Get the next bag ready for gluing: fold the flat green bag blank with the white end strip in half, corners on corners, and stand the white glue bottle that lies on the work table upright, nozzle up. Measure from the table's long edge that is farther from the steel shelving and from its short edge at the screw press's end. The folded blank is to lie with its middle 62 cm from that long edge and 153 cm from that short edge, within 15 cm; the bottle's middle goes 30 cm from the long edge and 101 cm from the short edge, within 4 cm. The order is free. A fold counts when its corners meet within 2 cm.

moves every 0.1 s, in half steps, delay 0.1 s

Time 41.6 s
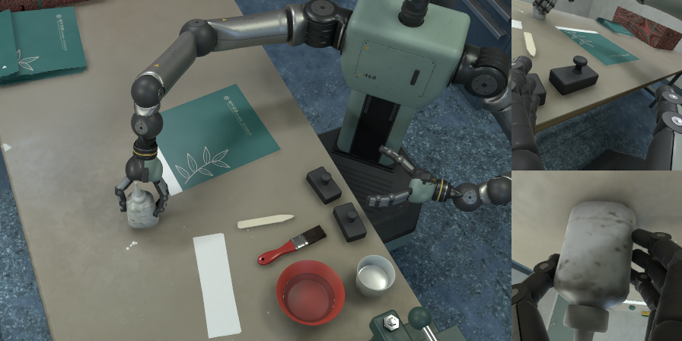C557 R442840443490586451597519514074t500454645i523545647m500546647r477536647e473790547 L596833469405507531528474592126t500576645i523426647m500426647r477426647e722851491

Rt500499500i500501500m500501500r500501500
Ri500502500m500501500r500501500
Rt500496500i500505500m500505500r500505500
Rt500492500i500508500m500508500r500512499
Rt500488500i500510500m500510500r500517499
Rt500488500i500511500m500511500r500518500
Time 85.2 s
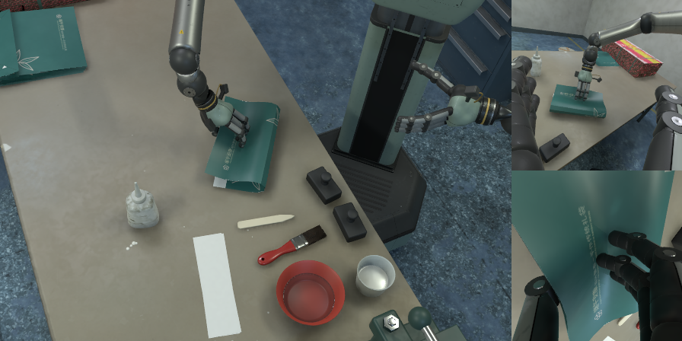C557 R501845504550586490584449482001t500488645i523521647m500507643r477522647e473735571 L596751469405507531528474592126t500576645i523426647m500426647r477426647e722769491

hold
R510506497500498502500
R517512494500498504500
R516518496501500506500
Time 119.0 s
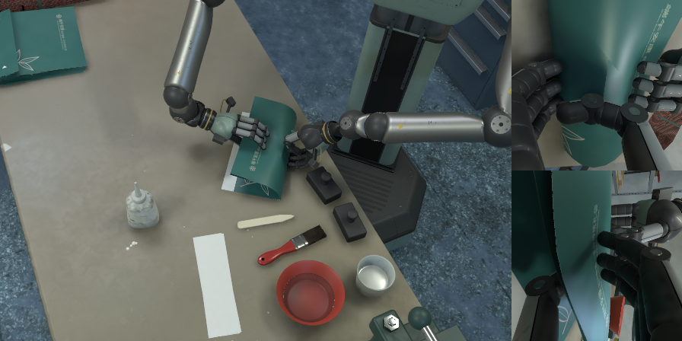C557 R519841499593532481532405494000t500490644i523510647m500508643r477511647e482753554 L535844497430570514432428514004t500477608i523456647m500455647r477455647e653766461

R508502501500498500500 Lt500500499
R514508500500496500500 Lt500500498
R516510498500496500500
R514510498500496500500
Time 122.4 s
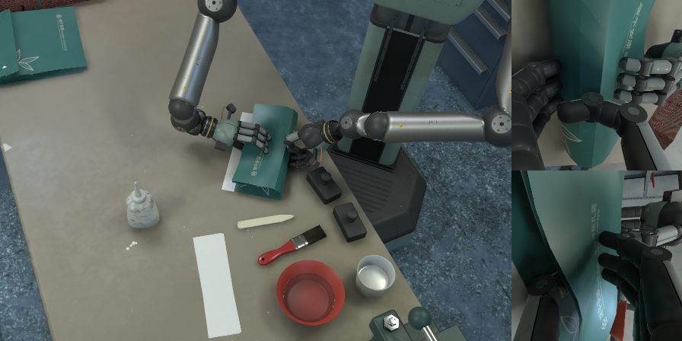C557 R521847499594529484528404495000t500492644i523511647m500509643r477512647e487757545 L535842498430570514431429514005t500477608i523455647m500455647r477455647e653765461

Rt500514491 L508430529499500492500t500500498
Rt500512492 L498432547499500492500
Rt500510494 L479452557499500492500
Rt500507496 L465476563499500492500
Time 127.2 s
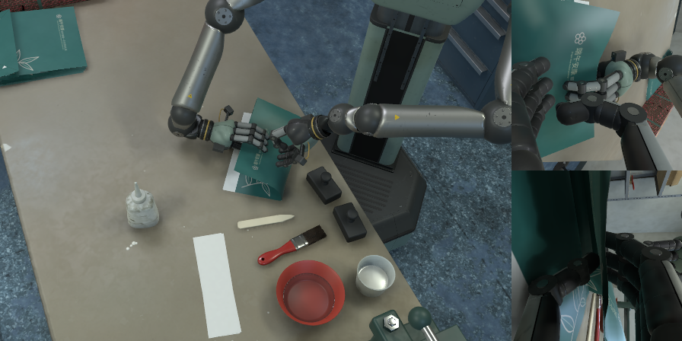C557 R520845499597516484516401498000t500495643i523510647m500512645r477513648e492761540 L523824485429569515433427514017t500477607i523441648m500442648r477442648e646755455

Li500494500m500494500r500495500
Lt500500501i500494500r500495500
Rt500504499 Lt500500504i500494500m500495500r500495500
Lt500500504i500494499m500495500r500495500
Lt500500506i500494499m500495500r500495500
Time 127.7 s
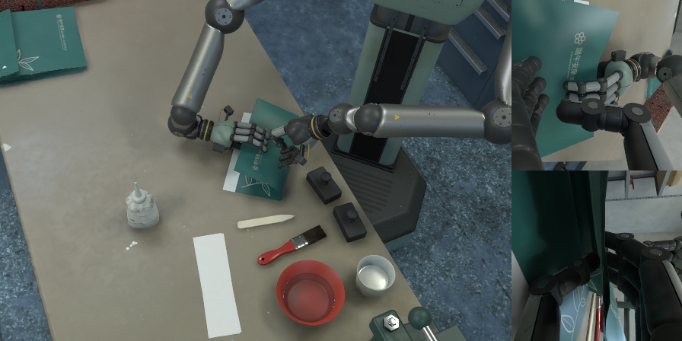C557 R520845499597516484516401498000t500495643i523510647m500512645r477513648e492761540 L523824485429569515433427514025t500476611i523432648m500434648r477435648e646755455

Rt500502499 Lt500500506i500494498m500494499r500495499
Rt500501499 L502500500m500494499r500494499
L506516499r500495499
L510534499i500499500r500496499
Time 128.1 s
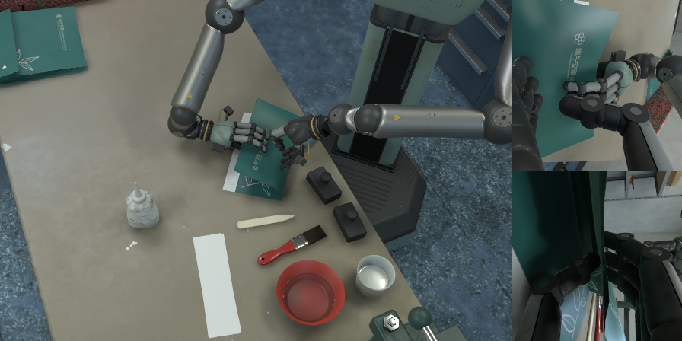C557 R520845499597516484515401498000t500495643i523510647m500512646r477513648e492761540 L524825485429569515433427514032t500476617i523427646m500427647r477427647e646755456

Rt500501499 L508540501
L500534502t500500499
L498536502t500500497
L497538504
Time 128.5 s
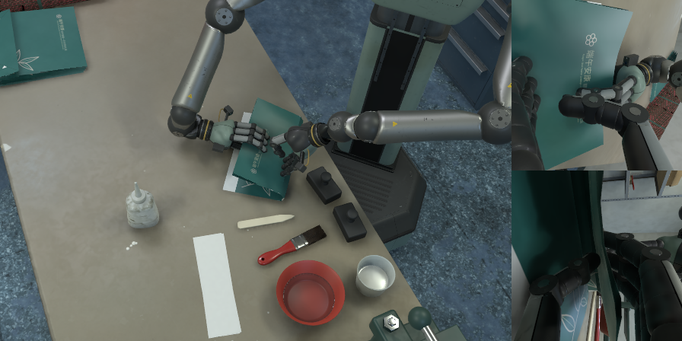C557 R520845499597516484516401498000t500495643i523510647m500512645r477511647e492761540 L524833485429569515433427514031t500476615i523427647m500427648r477428647e646759458

L502534502
Rt500501498 L510530501t500500498
Rt500502497 L514530498t500500497
Rt500504496 L516532496t500500496
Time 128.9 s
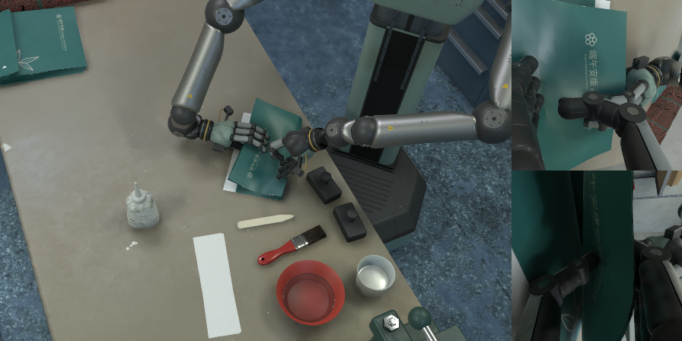C557 R520845499597517484516401497000t500493643i523510647m500511645r477510647e492761540 L523838486428568515433427513026t500476611i523433649m500433649r477434649e645761460

Rt500505495 L514528496
Rt500506495
Rt500507495 Lt500500501
Rt500508495 Lt500500502
Rt500509495 Lt500500504
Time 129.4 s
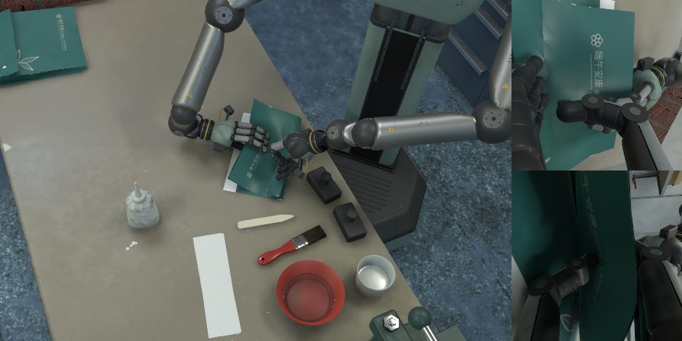C557 R520845499597517484517402497000t500494643i523510647m500512645r477510647e491761540 L524839485428568515433427513023t500476613i523436650m500435650r477436650e645762460

Rt500510495
hold
R500504504500500498500t500511495 L510514497
R502504504500500502500t500511494 L510508497
R504504503501500506500 L512508497498500500500
R506504503501500508500 L512508497t500500501
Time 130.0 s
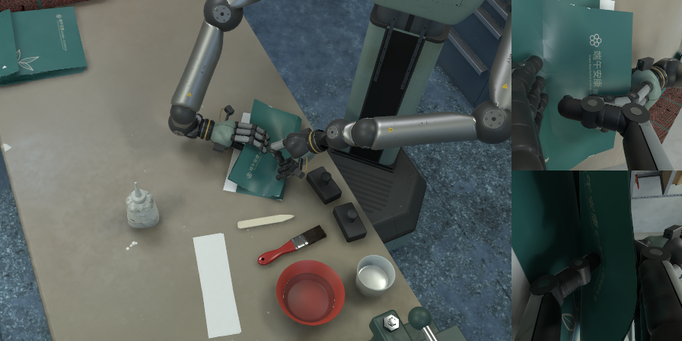C557 R520846499596521484520402496000t500495643i523510647m500513646r477510647e490760541 L524838485428568515433427513024t500476614i523435649m500434650r477435649e646761460

R508506503501500510500t500507495 L514510496t500501502m500492497
R508506503501500510500t500503498 L516510496t500501503
R504504503501500506500t500501498 L516514496
L514518496
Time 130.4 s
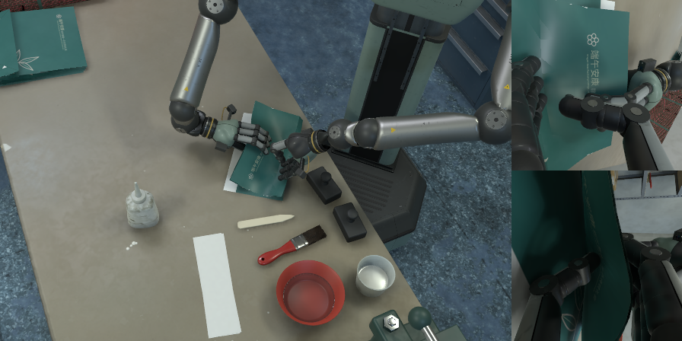C557 R521847499595528484527404496000t500494643i523510647m500512645r477510647e487758545 L525838485428568515434426514026t500477616i523434649m500433649r477434649e647761459

Lt500500501
hold
Rt500504497m500486494
Rt500505496
Rt500506496
hold
R500504504t500507496
R502506504500500502500 L510512497
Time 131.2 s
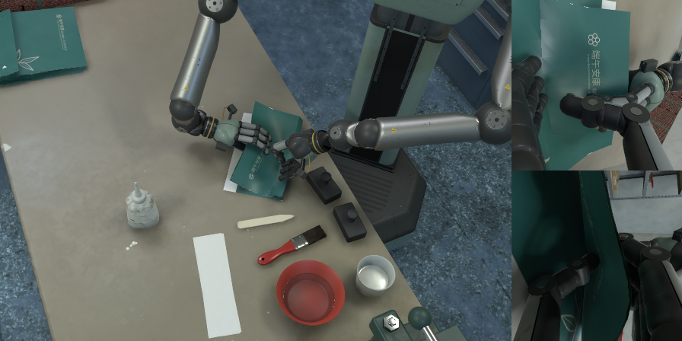C557 R521847499595528484528404495000t500494643i523510647m500512645r477510647e487758545 L525839485428568515434426514025t500477617i523434649m500434649r477435649e647762460

R504506503501500506500 L510508497
R506506503501498508500t500507496 L512508497
R506508503501498510500t500506497 L514508496
R508508503503500512500t500505498 L518508496
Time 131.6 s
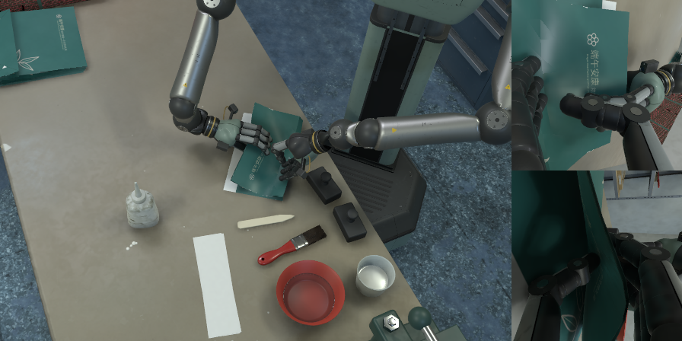C557 R522847498593533484533406495000t500494643i523510647m500512645r477510647e485756549 L526838485428568515433427514026t500477617i523433649m500433649r477434649e648761459

R508508503504500514500t500503499 L518508496
Rt500502499 L516512496
L514516496
R502502504500500500500t500502499
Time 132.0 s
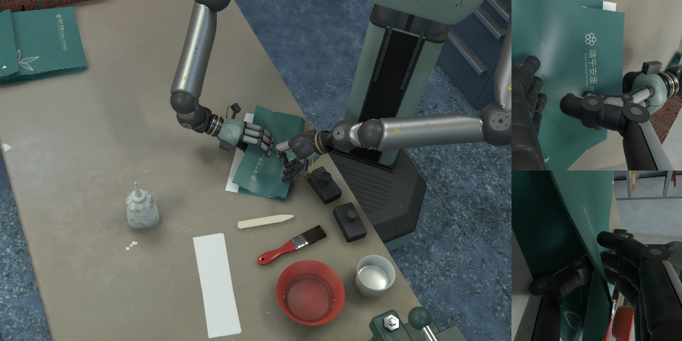C557 R523848498590540485540409493000t500494644i523510647m500511645r477510647e484755552 L527839484428568515434426514027t500477617i523433649m500432649r477434649e649761459

L512516499
hold
hold
Rt500492501i500507500m500502501r500506500
Rt500487501i500507499m500511501r500508499
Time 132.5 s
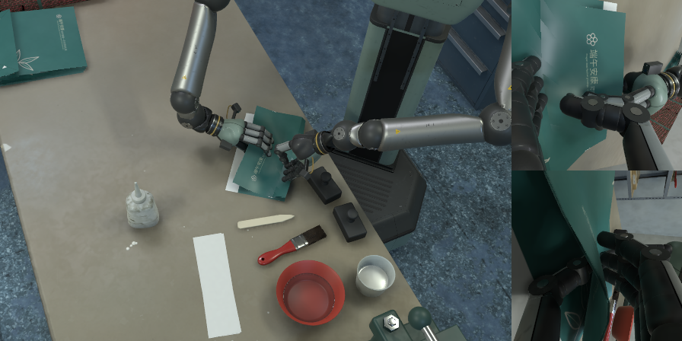C557 R523848498590541485540409493000t500494644i523510647m500511645r477510647e484755553 L527839484428568515434426514026t500477617i523434649m500433649r477434649e649761459

Ri500507499r500508499
Rt500484501i500509500m500511501r500510500
Rt500484501i500510501m500511501r500511501
Rt500484501i500511501m500510501r500512501
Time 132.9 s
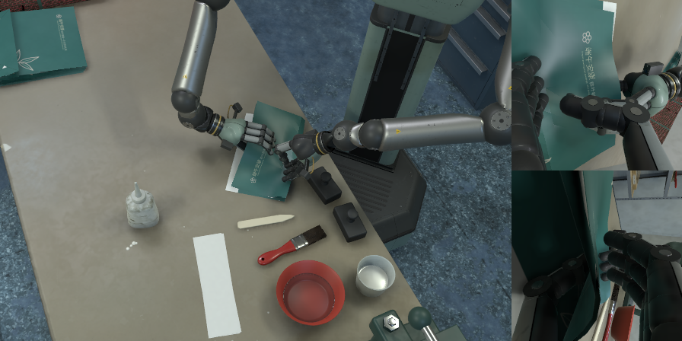C557 R524847498590541485540409494017t500487644i523519646m500522646r477521646e483755553 L528839484428568515434426514025t500477617i523434649m500434649r477436650e649761459

Rt500484500i500510500
R493512505t500483501m500504500
Rt500481501
Rt500479502
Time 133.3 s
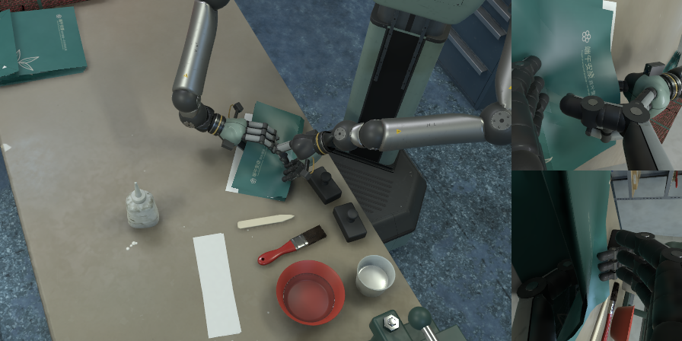C557 R524847498590542485541409493030t500483644i523530647m500531647r477530647e483755554 L528839484428567515434426514025t500477617i523434649m500434649r477436650e649762459

Rt500479502
Rt500479502
Rt500482502
Rt500486501
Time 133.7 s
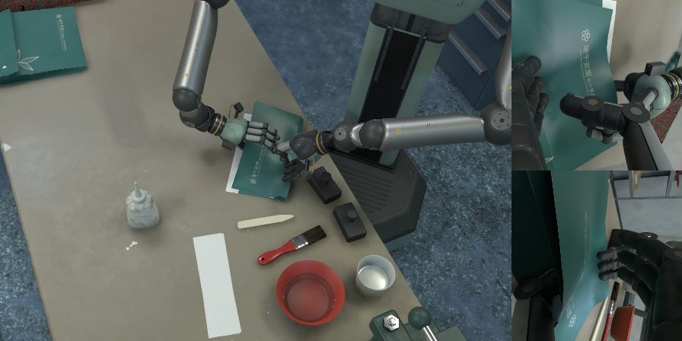C557 R524847498589542485542409493037t500476646i523531647m500531647r477530647e483755554 L528839485427567515434426514025t500477617i523434649m500434649r477437650e649762459

Rt500491500 L504508498
Rt500496498 L496496500
Rt500500497 L490480499
Rt500502496 L487462493
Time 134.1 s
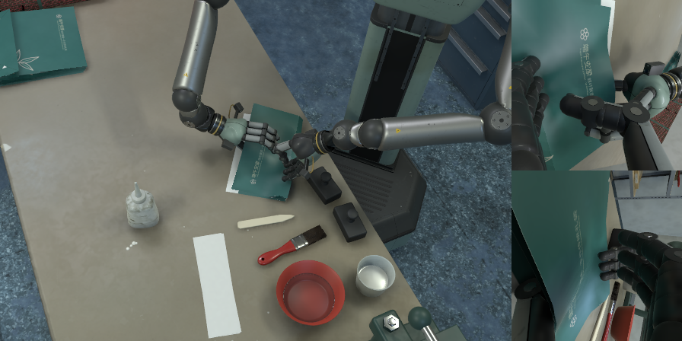C557 R524847497589542485542409493033t500480645i523531647m500531647r477530647e483755554 L526836485428568515434426514029t500477617i523431648m500430648r477433649e648760458

Rt500500496 L489462475
Rt500495498 L487474455
Rt500489502 L486486447
Rt500482505 L488496451
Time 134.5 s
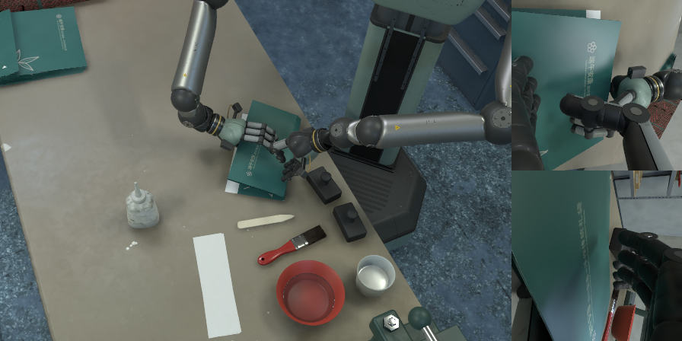C557 R523847497589543485542410493026t500488641i523531647m500531647r477530647e483755554 L524831478428568515433427514032t500477617i523427647m500427647r477426647e646756456

Rt500476507 L494500468t500500499
Rt500475506 L496500486t500500497
Rt500474504
Rt500480501 L500500500
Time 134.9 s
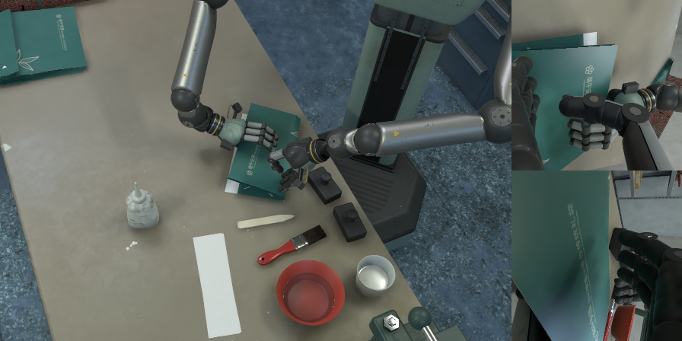C557 R523847497589543485542410493038t500475648i523531647m500531647r477530647e483754554 L522831472428568515433427514032t500477614i523427647m500427647r477426647e645755456

Rt500488499 Lt500499498
Rt500495496 Lt500500497
Rt500498496 Lt500500496
R497514510t500500495 L498502500t500500496
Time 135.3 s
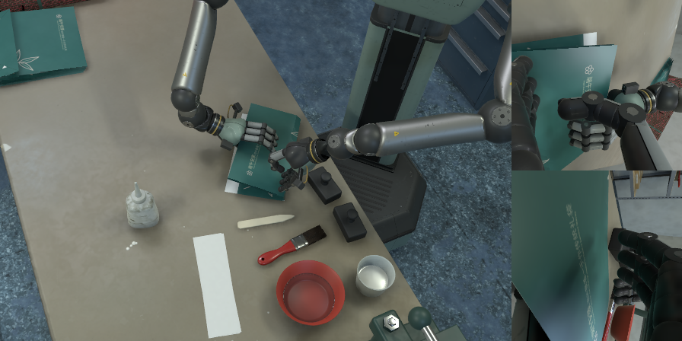C557 R523847497589543485542410493034t500480645i523531647m500531647r477530647e483754554 L522831472428568515433427514032t500477610i523427647m500427647r477426647e645755456

Rt500501495 Lt500500496
Rt500499497
Rt500495500 Lt500501498
Rt500489505
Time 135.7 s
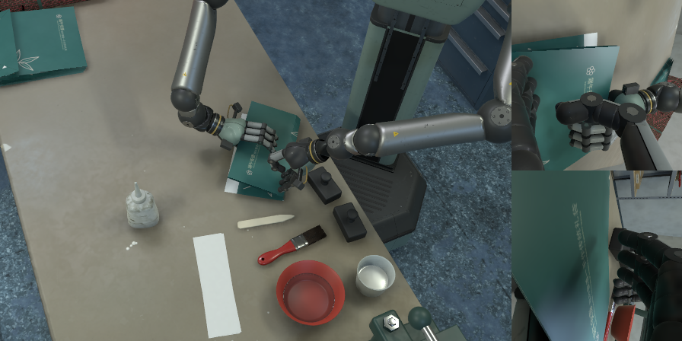C557 R523847497589543485542410493027t500487641i523531647m500531647r477530647e483754554 L522831472428568515433427514033t500477606i523427647m500427647r477426647e645755456

Rt500486507 L498502500
Rt500485507 L490512501
Rt500483505 L484520504
Rt500483504 L495526505
Rt500486501 L508528499
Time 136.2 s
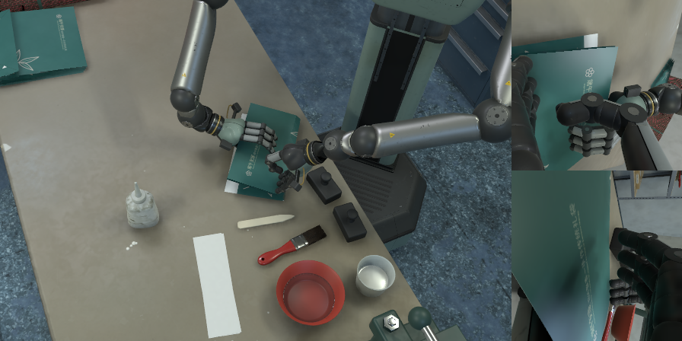C557 R523847498589543485542410494036t500478648i523531647m500531647r477530647e483754554 L520834472428568515433427514033t500477606i523427647m500426647r477426647e642757458

Rt500491498 L514528498
Rt500493496 L516526498
Rt500493496
Rt500495495 L510516497
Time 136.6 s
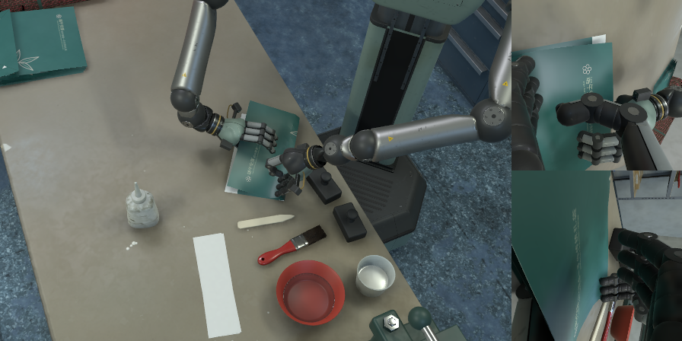C557 R523847498589543485542410494036t500477646i523531647m500531647r477530647e483754554 L522838472428568515434426514029t500477606i523430648m500431648r477431648e643758458

Rt500497495 L506514497
Rt500497497
Rt500495500 Lt500500503
Rt500491505 Lt500500505
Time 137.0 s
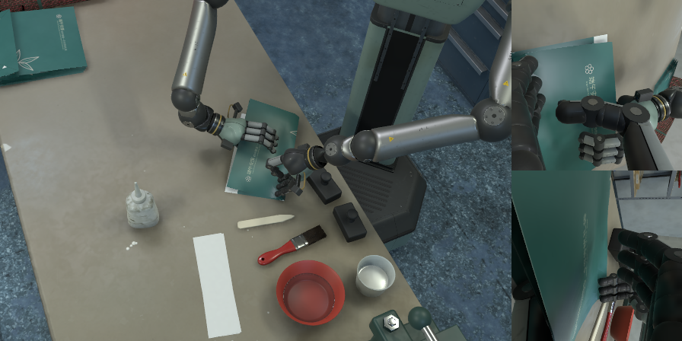C557 R523847497589543485543410494029t500484641i523531647m500531647r477530647e483754554 L522838472428568515433427514027t500476608i523431648m500432649r477432649e643758458

R497512510t500489506
R499500510501498494500t500490506 Lt500500506
R499486512t500488505 Lt500500505
R492484515502498502500t500494502
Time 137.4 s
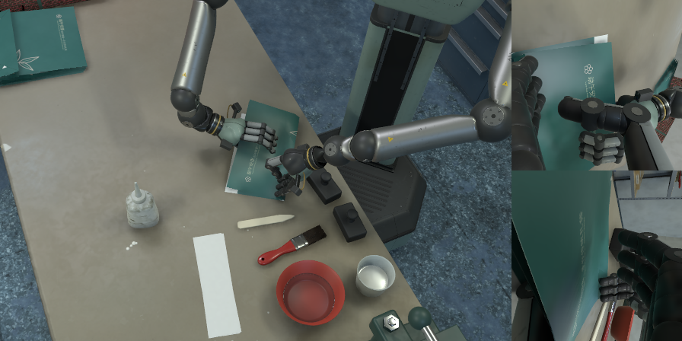C557 R523847498589543486542410494036t500477647i523531647m500531647r477530647e482754555 L521838472429568515433427514027t500476614i523431648m500431649r477432649e643758458

R486490520502498514500t500502499
R481496528503500522500t500506497
R478500535503500524500t500507497
R481502541503500524500
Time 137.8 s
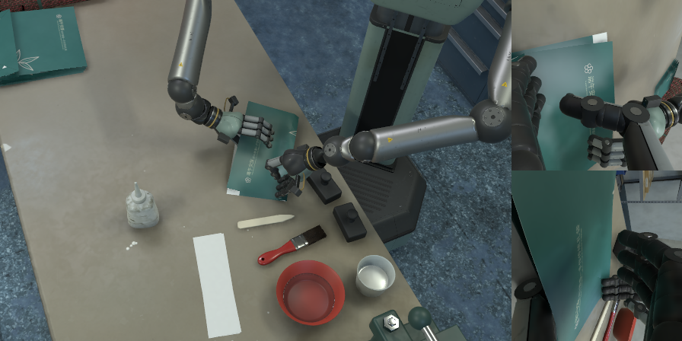C557 R518846505583555488554417492036t500477646i523531647m500531647r477531647e478748564 L522838472429568515433427514028t500477617i523430648m500431648r477432649e643758458

R487502542503500522500
R489500546505500522500
R491500543502500520500
R494506533502500514500
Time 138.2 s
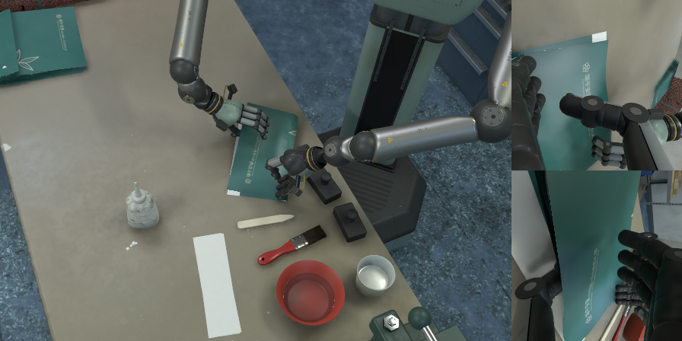C557 R515847513574566489566425490034t500480645i523531647m500531647r477531647e475741574 L522838472429568515433427514028t500477617i523430648m500431648r477432649e643758458

R496512521501500508500
R499516512500500504500
R502516504
R502510500
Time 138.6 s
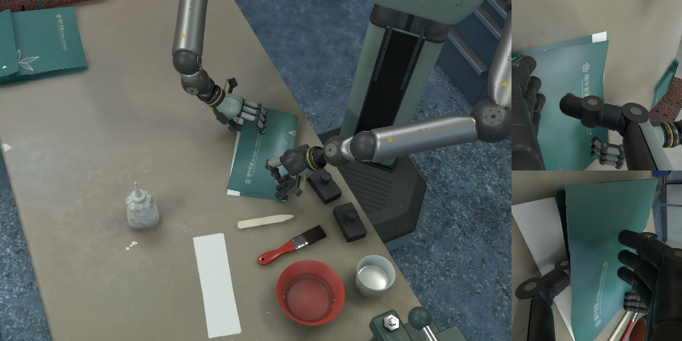C557 R514850517570570489570429490032t500481645i523531647m500531647r477531647e475741576 L522838472429568515433427514028t500477617i523430648m500431648r477432649e643758458

hold
hold
hold
R504506500 L502492498500492502500
R504508500 L502472500500486502500
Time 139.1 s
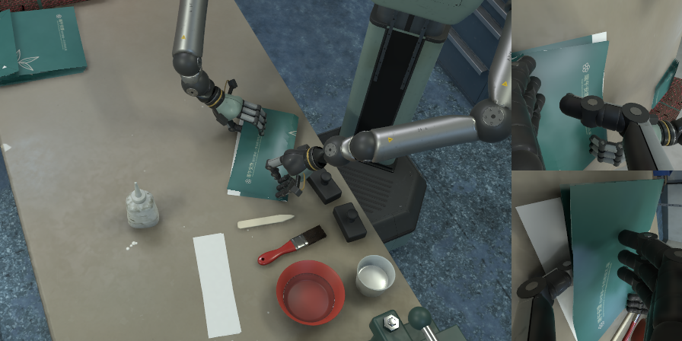C557 R514850517570570489570429490030t500484644i523531647m500531647r477531647e476742575 L522838472429569515433427513029t500477617i523429648m500430648r477431648e644758458

L508450513500490502500
R504504502 L516440532
L527460559500498500500
L537484586t500500499
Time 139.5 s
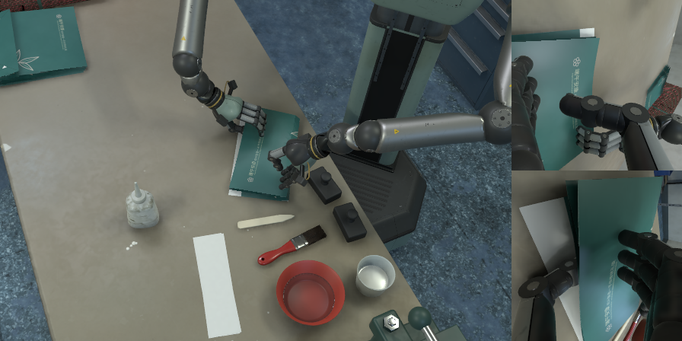C557 R514851517570570489570429490027t500487643i523531647m500531647r477531647e476742575 L524828476428568510432427509032t500476617i523427647m500427647r477426647e649756456

L542498596t500500497
L542502596
L541506592
L536508584t500500498
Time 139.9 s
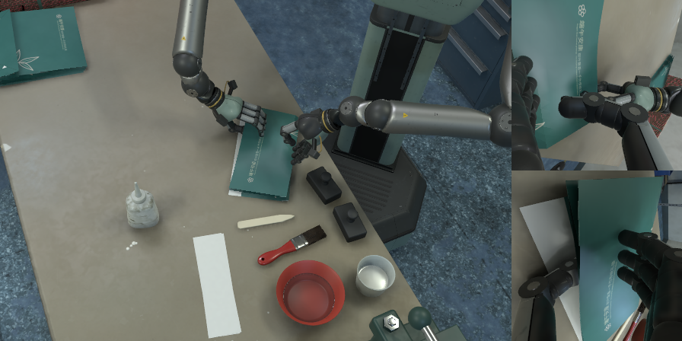C557 R514851517570570489570429490027t500487643i523531647m500531647r477531647e476742575 L533828497428569510432427509032t500477613i523427647m500427647r477426647e654762458

L528518569t500500497
L520526550t500500496
L516532536t500500496
L513532529t500500496
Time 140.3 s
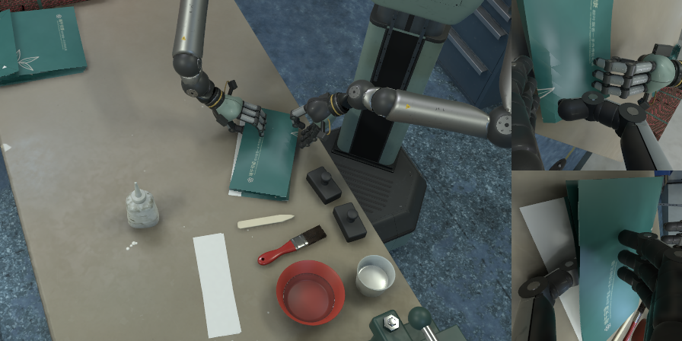C557 R514851517570570489570429490027t500487643i523531647m500531647r477531647e476742575 L538832510428569510432427509033t500477610i523427647m500427647r477426647e656767462

L508518515
hold
hold
Lt500501499
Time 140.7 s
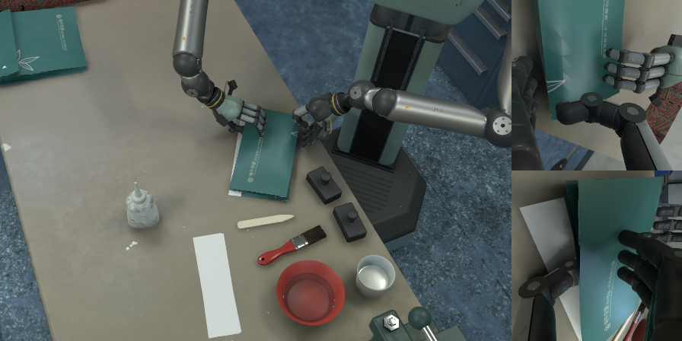C557 R514851517570570489570429490027t500487643i523531647m500531647r477531647e476742575 L540836513428568510432427509033t500477606i523427647m500427647r477426647e656769463

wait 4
L488498503
L475500507
L469500510
L473502507
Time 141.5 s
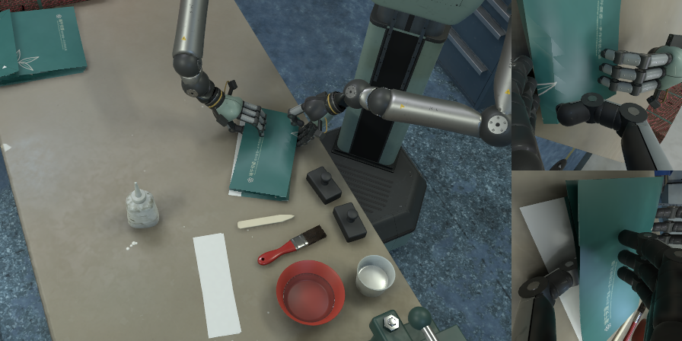C557 R514851517570570489570429490027t500487642i523531647m500531647r477531647e476742575 L534836514428569510432427509034t500478606i523426646m500426647r477426646e651769464

L474502505
L478504505
L483508506
L485510506
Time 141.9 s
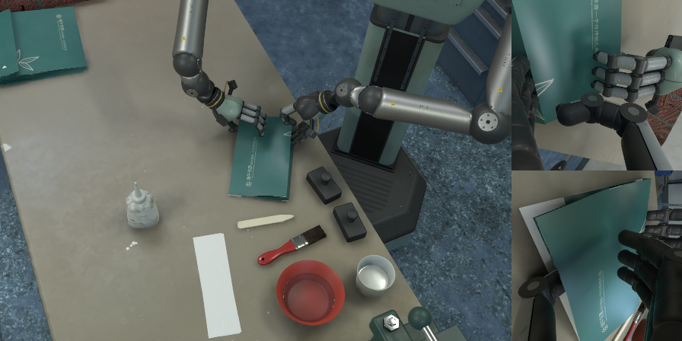C557 R514851517570571489570429490027t500486643i523531647m500531647r477531647e476742575 L530837515429570510431428509036t500478606i523423645m500424646r477424646e647770466

L490514503500500504500
L496518502
L496518502
hold
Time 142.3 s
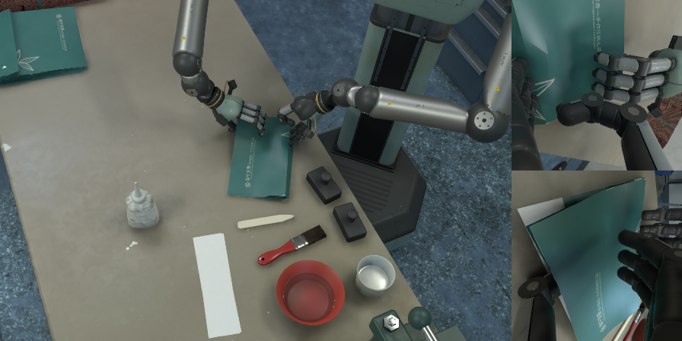C557 R514851517570571489570429490027t500486643i523531647m500531647r477531647e476742575 L530838515430570509430429510035t500478606i523425646m500425646r477426646e645770467

Lt500500499
hold
hold
R504490502
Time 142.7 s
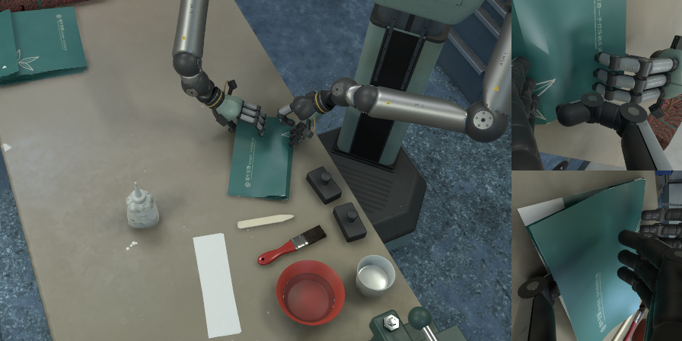C557 R514851517570571489570429490027t500486643i523531647m500531647r477531647e476742575 L530838515430571509430430510035t500478605i523425646m500425646r477426646e645770467

R498476502
R476480503
R452488506
R443496509
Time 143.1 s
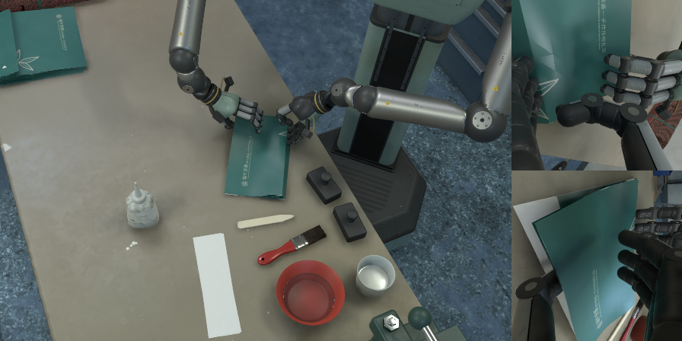C557 R508848518570571489570429490033t500481645i523531647m500531647r477531647e475740576 L529838515429570509431429509032t500478605i523429647m500428647r477430648e645770467

R440494507
R442480507
R442466507500500502500 L504510500t500500501
R451460508502500504500 L508500499
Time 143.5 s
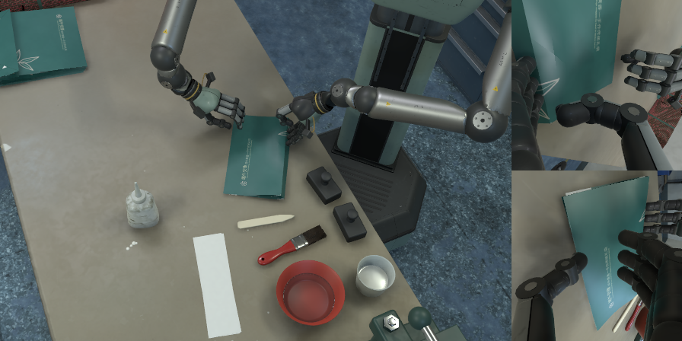C557 R495844519570571489570429490033t500481645i523531647m500531647r477531647e474738574 L529838515429570510431428509032t500478605i523430648m500428647r477430648e645770467

R460458505 L510486499
R478472503500500502500 L514466498500500504500t500500501
L526452495t500499502
L534440496500500500500
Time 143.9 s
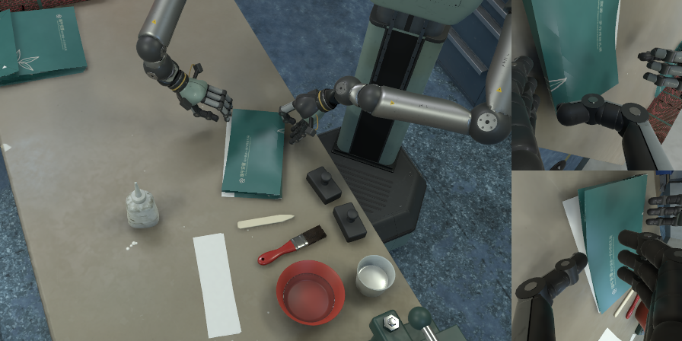C557 R489839520569572489571430489033t500481645i523531647m500531647r477531647e473735574 L533831514428569510432428509033t500477607i523427647m500427647r477426647e649768464

L536434496500500498500t500500501
L532440494500500496500t500500499
L526454495
L514474498
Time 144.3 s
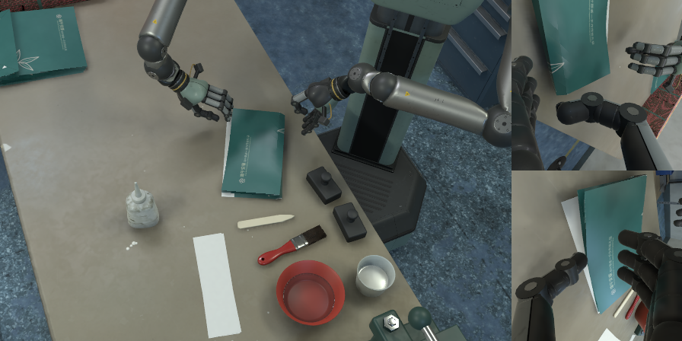C557 R489839520569572490571430489033t500481645i523531647m500531647r477531647e473735574 L539819513430570509430429509033t500477607i523427647m500427647r477426647e653763459

R502498502 L506492501
hold
hold
hold
R513520507500492498500 L488514522500496500500
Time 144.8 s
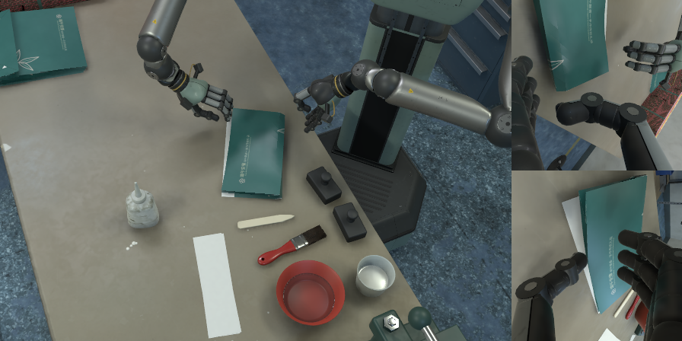C557 R489839520569572490571430489033t500481645i523531647m500531647r477531647e473735574 L539819513430571509430429509033t500477607i523427647m500427647r477426647e653763459

R524540511500486498500 L475530543500492502500
R529544511500486498500 L466540554500490504500e463544547
R529532509500490498500 L468540552500490504500
R535516506500494500500 L477540541500492504500
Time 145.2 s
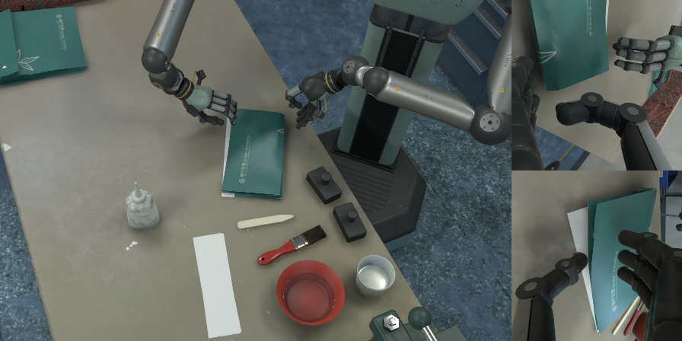C557 R495848522571570496570429496033t500481645i523531647m500531647r477531647e475741568 L532828524428569505431428504033t500477607i523427647m500427647r477426647e646771467

R534504502 L486538522
R532500500 L493536509
R532500500 L496534502
R526504499 L498520502
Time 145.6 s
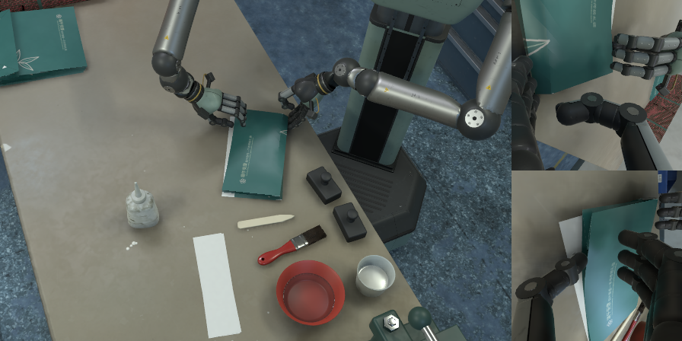C557 R501848522571571497571429497033t500481645i523531647m500531647r477531647e475741571 L530835526427568504432427503033t500477607i523427647m500427647r477426646e643773471

R518510502
R512514501
R506514501
R504512503
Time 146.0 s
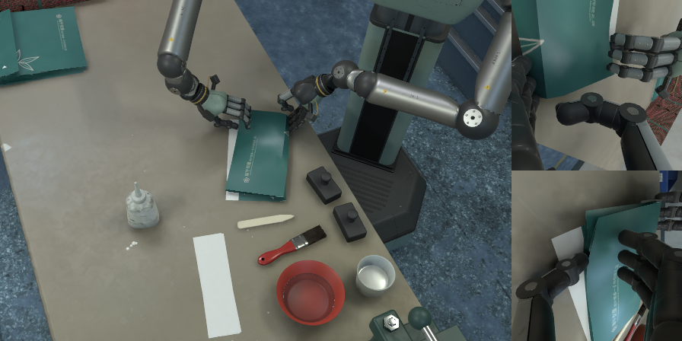C557 R503850521571571496571429497029t500484643i523531647m500531647r477531647e476742571 L530836526428569504431428503034t500477606i523425646m500426646r477426646e643773471

R506508503
hold
Lt500500499
R506502503 L502498498
R504492503 L509492493
